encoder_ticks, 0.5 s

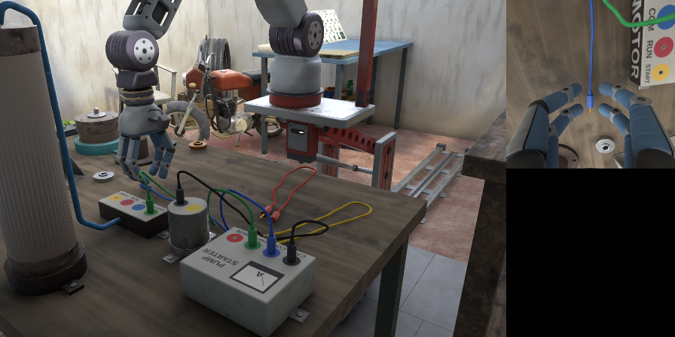R joints 0 44 97 4 39 3, 871 14 45, 1 5 -100, 99 -11 0, 24, tips 19 -20 147, 18 20 147, -18 20 146, -18 -20 147. Torso joints 421. Camera 1405 703 395, -73 -57 -38, -61 80 -1
2046,2545,3149,2098,2493,2081,24,19,-20,147,18,20,147,-18,20,146,-18,-20,147,421

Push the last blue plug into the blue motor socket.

2043,2576,3150,2101,2461,2085,14,19,-15,147,18,15,147,-18,15,146,-18,-14,147,421
